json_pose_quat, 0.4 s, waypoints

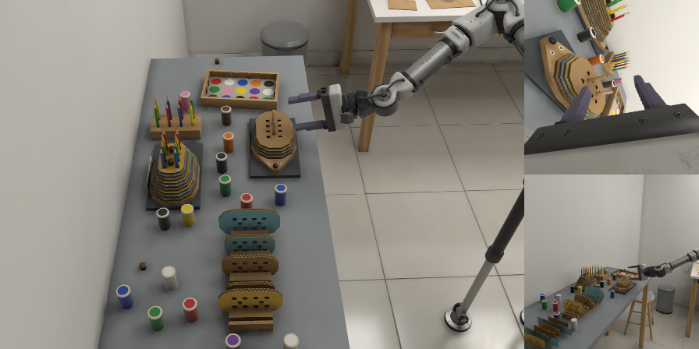R 757 -269 132, 96 -11 -26, 24 -13 96, 73. Base. Camera 889 808 1032, -3 -69 -72, -100 4 0
{"arm": {"position": [0.757, -0.269, 0.132], "rotation": [0.436, 0.617, 0.496, 0.427], "gripper": 0.073}, "base": [0.000, 0.000, 0.000]}

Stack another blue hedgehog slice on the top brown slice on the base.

{"arm": {"position": [0.782, -0.220, 0.135], "rotation": [0.376, 0.736, 0.425, 0.369], "gripper": 0.065}}
